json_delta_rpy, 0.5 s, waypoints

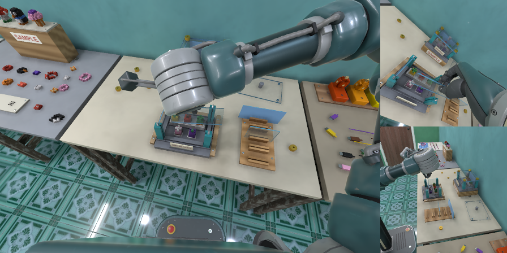R 404 -1 202, 5 -8 -100, 98 -18 6, 0, tips 15 41 125, 24 53 126, 6 55 125, -10 43 56, -22 42 51. Base. Head 2 57. Camera 123 1 541, 55 2 -84, 4 -100 0

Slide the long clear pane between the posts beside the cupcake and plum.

{"arm": {"position": {"x": -5.6, "y": 41.8, "z": -18.0}, "rotation": {"roll": -0.7, "pitch": -0.1, "yaw": 0.4}, "thumb": {"thumb_x": 2.1, "thumb_y": 18.4, "thumb_z": -6.8}, "index": {"index_x": -2.5, "index_y": -8.9, "index_z": -3.8}, "middle": {"middle_x": -0.6, "middle_y": -7.3, "middle_z": -3.6}, "ring": {"ring_x": -0.1, "ring_y": 0.3, "ring_z": -0.2}, "little": {"little_x": 0.4, "little_y": 0.0, "little_z": 0.0}}, "base": {"forward": 0.0, "left": 0.1, "turn_left": 0.0}, "head": {"pan": -0.1, "tilt": 0.0}}
